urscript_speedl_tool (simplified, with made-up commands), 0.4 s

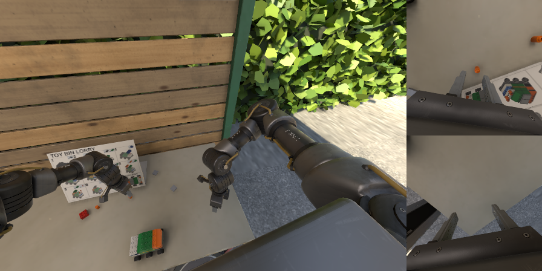R 64 665 246, 0 100 0, 27 0 96, 78. L -418 742 313, 1 100 0, -92 1 39, 38. Base. Camera 816, 0 70 72, 100 0 0

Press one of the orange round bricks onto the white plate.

right: speedl(in_tool([0.000, 0.000, 0.000, 0.00, 0.00, 0.00]), a=5)
right: rq_move(75)
left: speedl(in_tool([-0.004, 0.009, 0.040, -0.02, -0.01, -0.08]), a=5)
left: rq_move(168)
set_base([0.000, 0.000, 0.000])
